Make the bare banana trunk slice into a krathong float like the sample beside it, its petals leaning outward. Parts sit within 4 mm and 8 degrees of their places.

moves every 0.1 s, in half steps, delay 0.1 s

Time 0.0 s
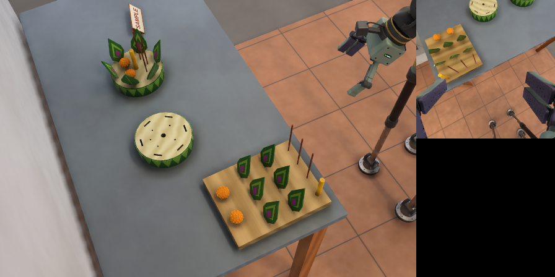C558 R566716428449586503506500600120e656709374

hold
B501499500
B503495500
B505490500
B508484499
B511479499
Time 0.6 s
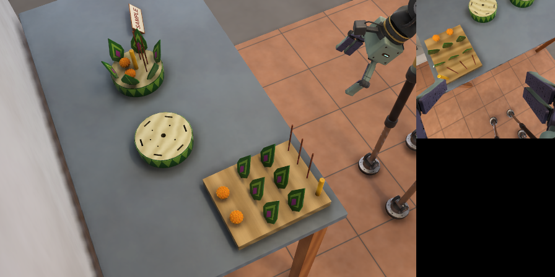C558 R565716429449586503506500600120e654709375

B514475499
B516472500
B518468499
B519464499
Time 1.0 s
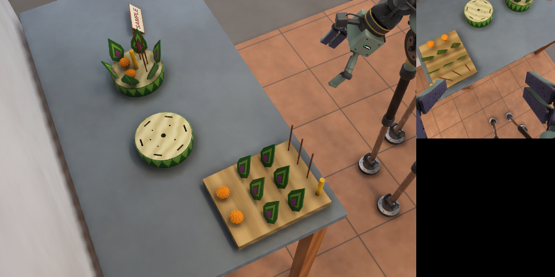C558 R555716436449586503506500600120e644709382

B521460499
B523458499
B524457499
B524456499
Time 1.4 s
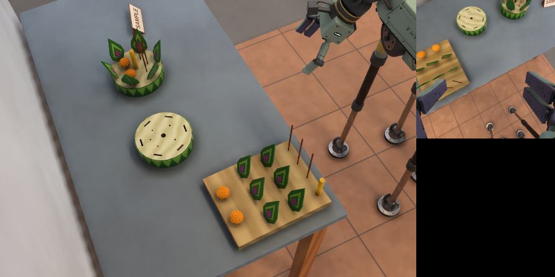C558 R540716447449586503506500600120e629709393

B524455499
B524456499
B524456499
B523457499
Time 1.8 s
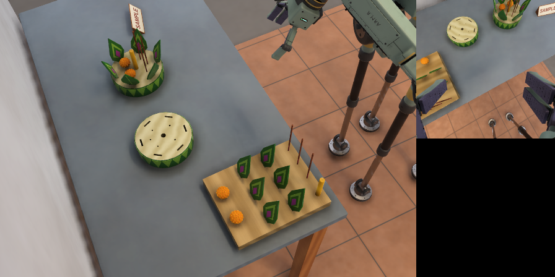C558 R523716460449586503507500600120e612709406

B522460499
B520463499
B519465499
B517469499
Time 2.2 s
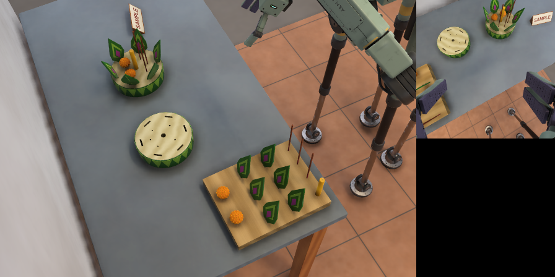C558 R507716472449586503507500600120e596709417

B515473499
B513477499
B510481499
B507486500
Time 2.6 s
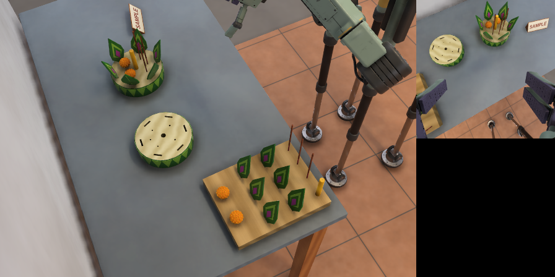C558 R496716481449586504507500600120e585709425

B504492500
hold
hold
hold
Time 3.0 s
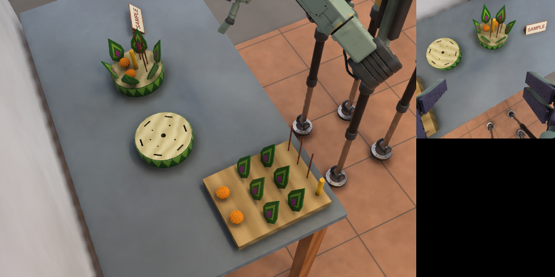C558 R492716484449586504507500600120e581709428

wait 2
E502500
E519498
E548495
E577492
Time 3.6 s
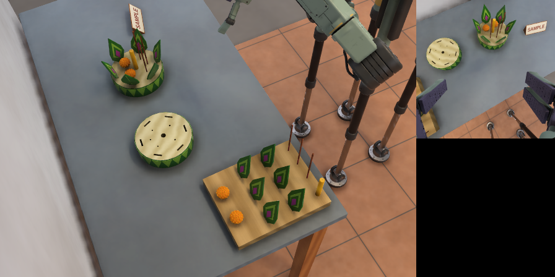C558 R492716483449586504507500600120e581709428

E593491
E586492
E560494
hold
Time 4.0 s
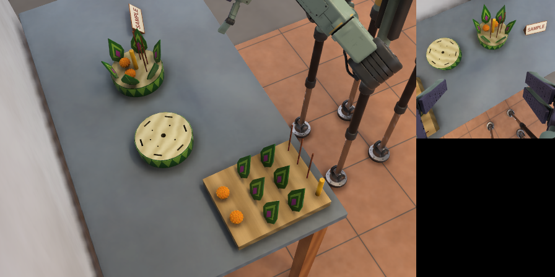C558 R492716483449586504507500600120e581709428

hold
hold
hold
hold
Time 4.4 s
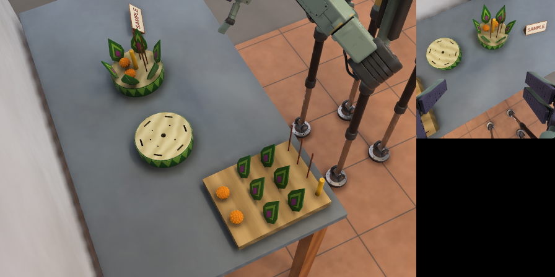C558 R492716483449586504507500600120e581709428

hold
R499500483500498500500
R499500463500496500500
R499502437500488500500
R498504420500478500500
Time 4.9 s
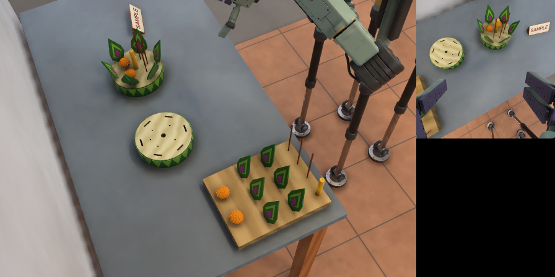C558 R492716478449586503505500600120e582710428

R499504407500470500500
R500504399498464501460
R500506399498462501460
R498506400498462501460
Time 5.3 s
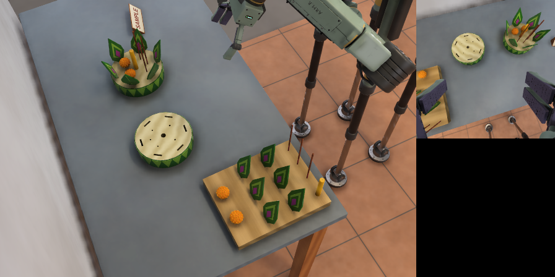C558 R492717459449586491483500599118e590713429

R497508398498462501460
R499508402498462501460
R499510404498462501460
R500510406498462501460
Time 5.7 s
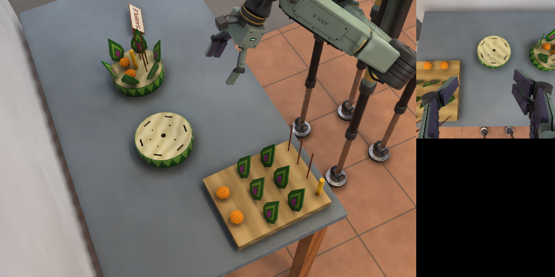C558 R492719437453585478457500590086e595713430

R499512407498462501468e501494502
R499514407498460501500e496492501
R499518407498460501500e493492501
R498520410498462501500e489494499
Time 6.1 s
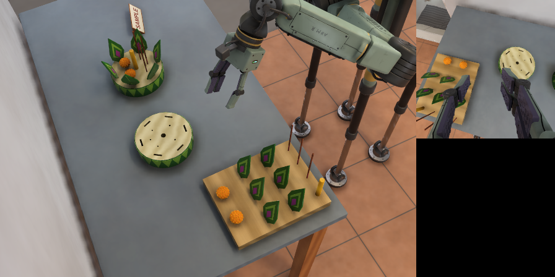C558 R491721418461585465433499575050e596711431

R498522413497462500500
R498526413496462501500
R499534417496462501500
R500542422498462501500
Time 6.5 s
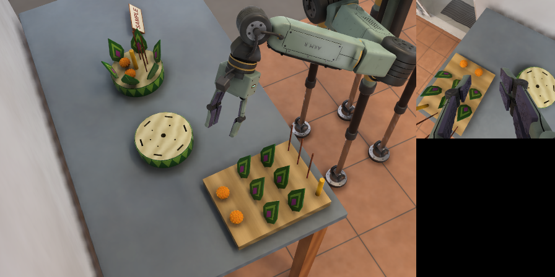C558 R491727399472585455416500554050e593710430

R498554436498462501500
R498564448498462501500
R499574466498466501500
R498574481498472501500
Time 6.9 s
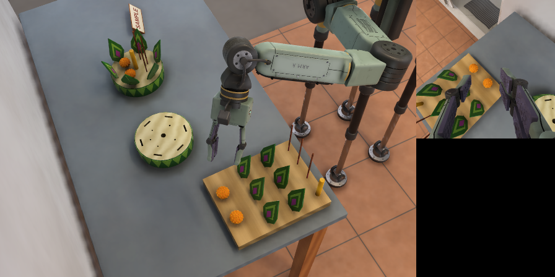C558 R492739386485584449404500529050e588712429

R499566493497484500500
R499546498498494501500
R500524500500498500500
hold
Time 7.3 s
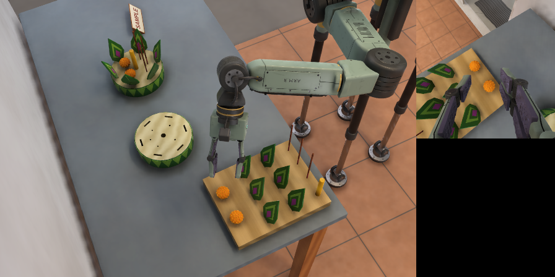C558 R491751384490584446402500518050e586716427

hold
R494514502
R490530503
R485552504
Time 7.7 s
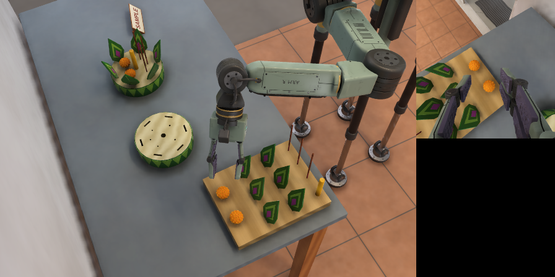C558 R491753384490584446402500518050e586717427

R485562504
R491572502
R497574502
R501568502
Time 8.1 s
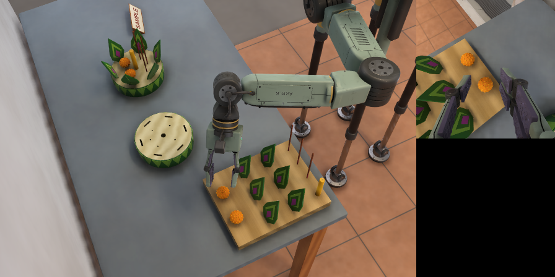C558 R488767385490584447402500518050e584723425

R500560500
R500546500
R500532500
R500514500
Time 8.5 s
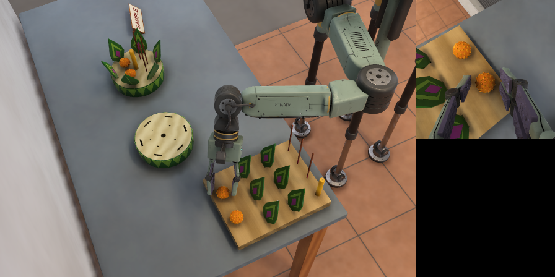C558 R488778385490584447402500518050e584729425

R500504500
hold
R500500500500500500482
hold
hold
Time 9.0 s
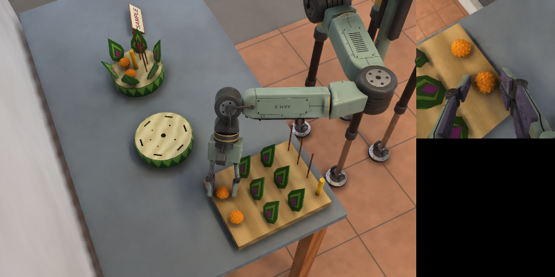C558 R488779385490584447402500518049e585730425

hold
hold
hold
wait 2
R500484500
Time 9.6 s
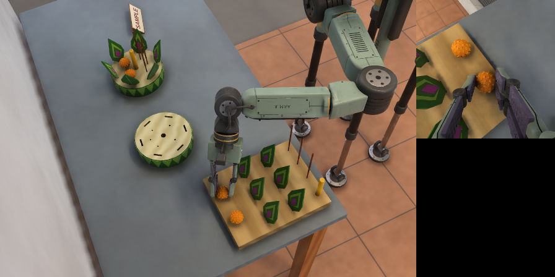C558 R488779385490584447402500518033e585730425

R500468500
R501460502
R500460503500502500500
R492454509500508500500
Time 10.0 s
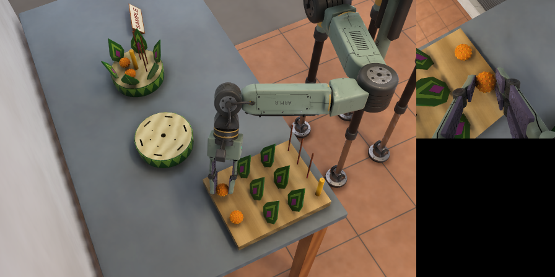C558 R488774385490584447402500518033e585727425

R485448519500514500500
R473438537500524500500
R459434552500532500500
R449436565500536500500
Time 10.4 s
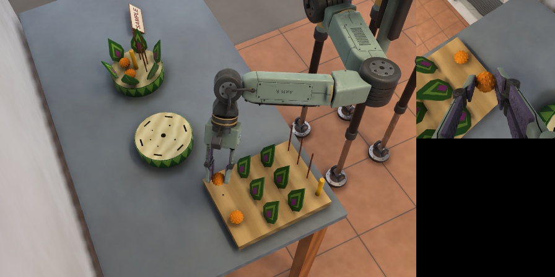C558 R485763389485584448404500528033e584722426

R442444576500536500500
R438460579500536500500
R434472584500536500500
R432494586500536500500
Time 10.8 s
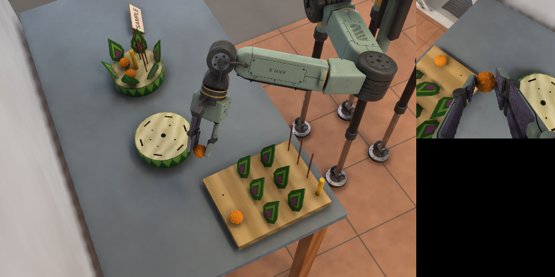C558 R474751404472584453415500552033e580717426

R434512582501534502500e452518494
R441532574503532500500
R450544562500530500500
R466546541500522500500
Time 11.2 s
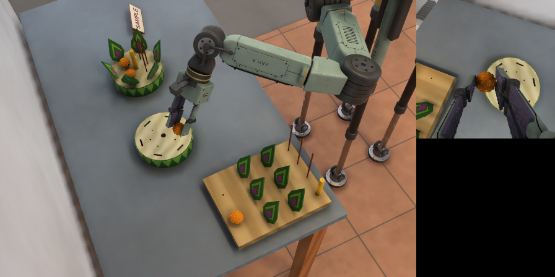C558 R460753422461584462430500572033e570719425

R480542526501512502500
R491536512501506502500
R497532505
R500520500
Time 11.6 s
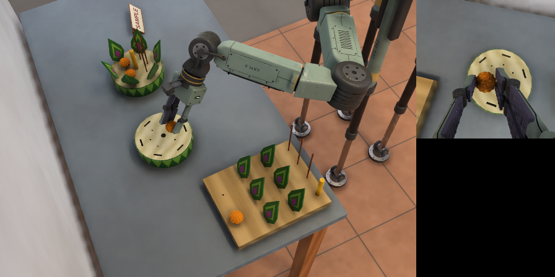C558 R455762428457584467438500579033e567724424

hold
hold
hold
R500508500
R500518500
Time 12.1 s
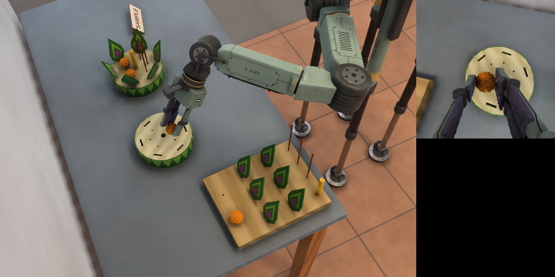C558 R455764428457584467439500579033e567726424

R501522502
R501520502
R500516500
R500512500
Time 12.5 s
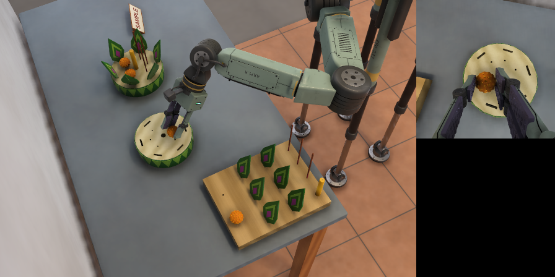C558 R455768428457584467439500579033e568728424

R500512500
R502510499
R502506499
R500502500
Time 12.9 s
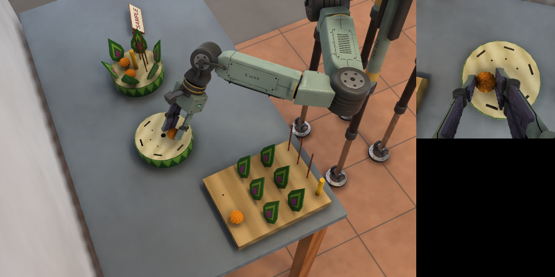C558 R455771428457584467439500579033e568729423

hold
hold
R500508500
R500518500
R500520500
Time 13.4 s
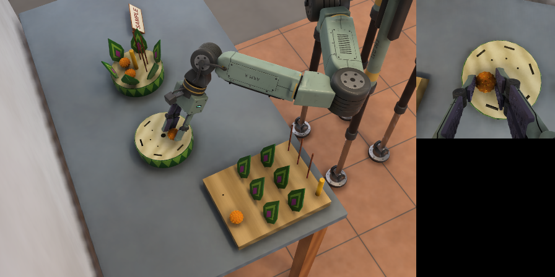C558 R455772428457584467439500579033e568729423

R500516500
R500510500
hold
hold
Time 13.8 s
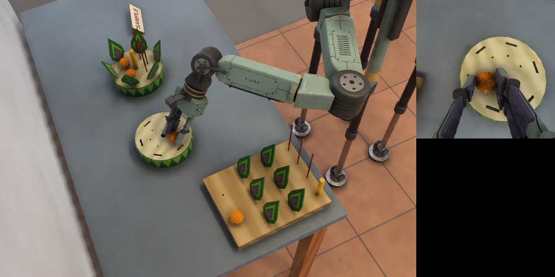C558 R455775428457584467439500579033e568731423

R500500500500500500510
hold
hold
hold
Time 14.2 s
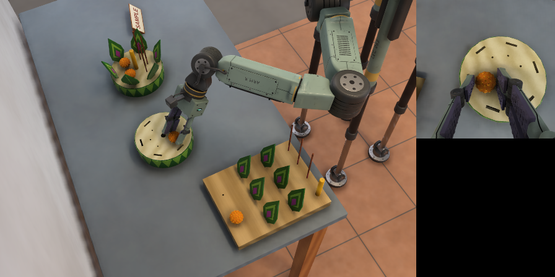C558 R455775428457584467439500579042e568731423

hold
hold
hold
hold
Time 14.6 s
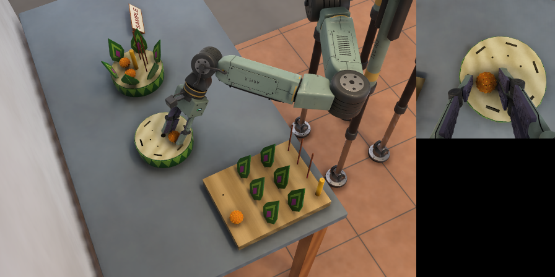C558 R455775428457584467439500579043e568731423

hold
R500484500
R500466500
R500454497
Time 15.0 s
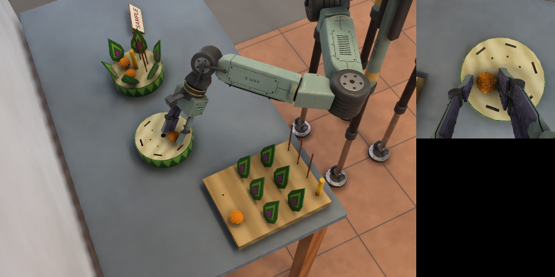C558 R455773428457584467439500579043e568731423

R503452495500498500500
R514448482499492498500
R524440469500486500500
R538436448500480500500
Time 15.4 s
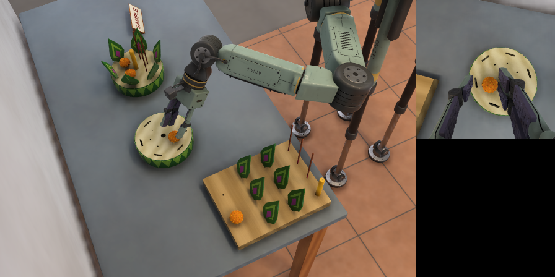C558 R457762426458584465436500577043e568725424

R547438430500474500506
R556444419500470500500
R559452413500470500500
R562462411500470500500
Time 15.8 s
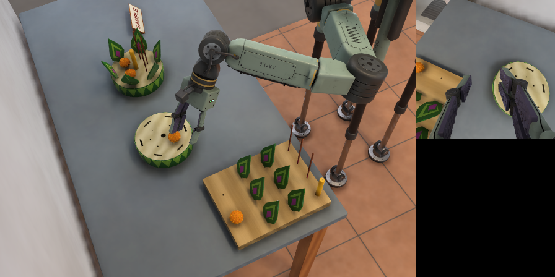C558 R467750411465584458423500563050e575718425

R563470408499468498500
R563480405499466498500
R561492406497466500500
R563504405498466501500
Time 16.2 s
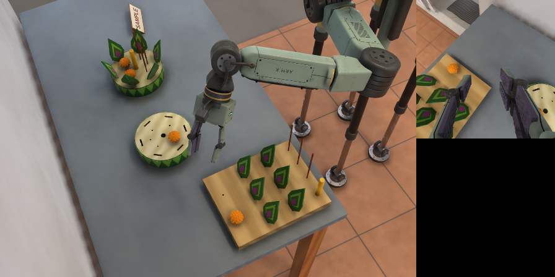C558 R480744391476584451410500544049e582715427

R563518408500466500500
R558534414500466500500
R549544429497468500500
R533546451497476500500
